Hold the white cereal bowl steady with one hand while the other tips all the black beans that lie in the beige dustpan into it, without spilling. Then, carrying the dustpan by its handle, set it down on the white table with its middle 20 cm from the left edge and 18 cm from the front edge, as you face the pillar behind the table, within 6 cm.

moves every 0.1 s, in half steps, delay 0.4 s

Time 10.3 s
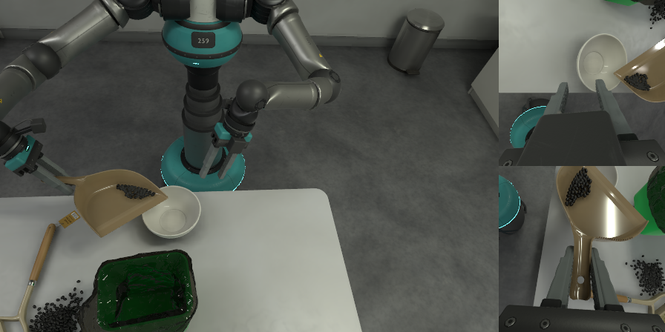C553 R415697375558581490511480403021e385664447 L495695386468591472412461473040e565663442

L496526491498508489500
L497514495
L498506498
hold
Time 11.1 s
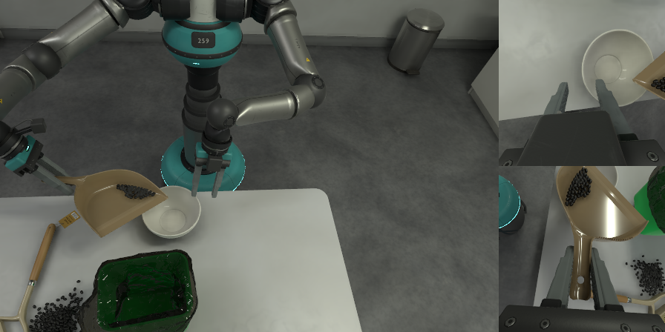C553 R415697375558581490511480403021e385664447 L491707381484594471402481490040e555663436

R508504499500500502500 L492538490
R510506500502500502500 L492544488
R511506498501500504500 L492544486
R511504498501500504500 L494540489
R509504498 L496530491498500500500
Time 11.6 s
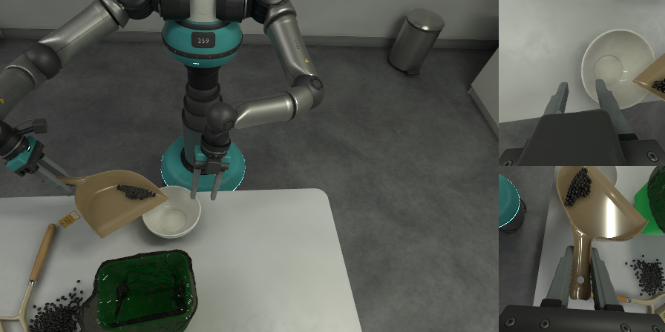C553 R415697375557581489511480403021e385665447 L490711380484594471402481490040e553666436

R506502499500500502500 L497518493
L499510496
R500500500
hold
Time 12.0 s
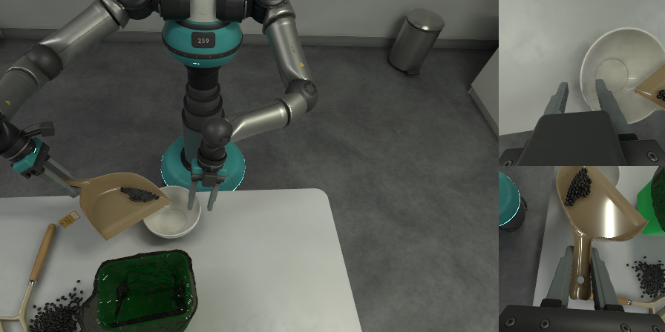C553 R418699374554583490512481402021e386665446 L488720378484594471402481490040e551669437

hold
hold
L500500500500500500460
hold
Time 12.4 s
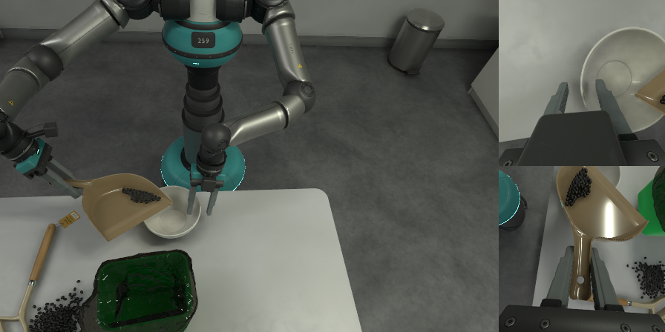C553 R418699374554584490512481403021e386665446 L488722377484594470402481490040e550669437

hold
hold
hold
hold
hold
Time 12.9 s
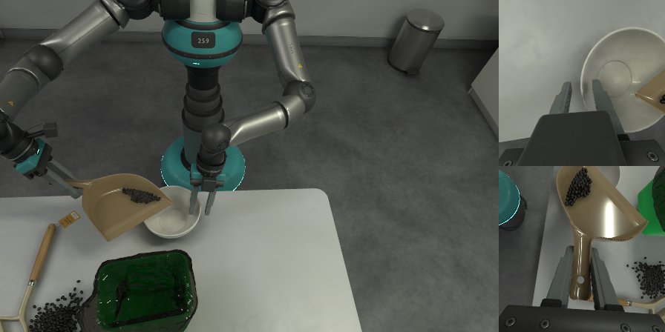C553 R418699374554584490512481403021e386665446 L488722377484594470402481490021e550669437

hold
R502498500502502500500
R504496501502502502500
R508490503501500506500
R509482504500500510500
